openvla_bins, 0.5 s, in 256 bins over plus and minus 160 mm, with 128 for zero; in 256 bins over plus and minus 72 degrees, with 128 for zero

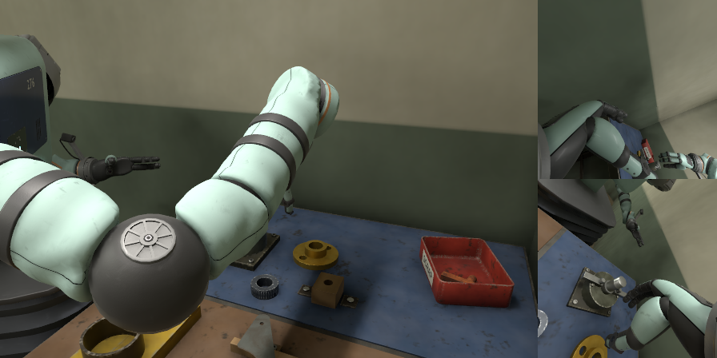R 11 35 670, 20 86 47, -56 -29 77, 53, tips 12 7 105, 20 72 105, 5 73 105. L -290 -38 896, 67 -5 -74, -74 3 -67, 81, tips 13 10 103, 18 -89 104, 3 -90 105. Camera 394, -3 -93 -37

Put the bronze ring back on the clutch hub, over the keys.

162 150 135 139 155 131 168 128 128 128 128 128 128 128 128 128 128 128 128 128 128 128 255 128 128 128 128 128 128 128 128 128
